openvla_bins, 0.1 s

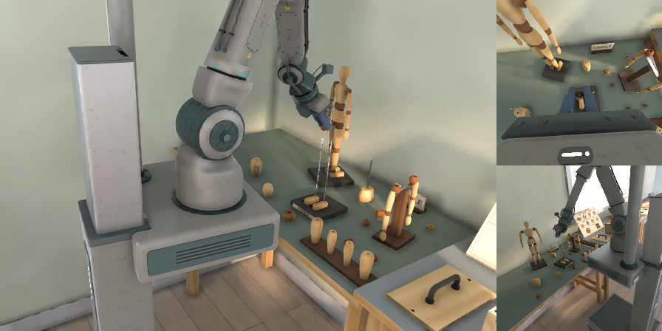R 224 -121 1309, 48 59 64, 54 38 -75, 16. Base. Camera 703, 4 -91 -41

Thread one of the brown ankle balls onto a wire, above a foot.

132 134 126 128 127 128 19 128 128 128
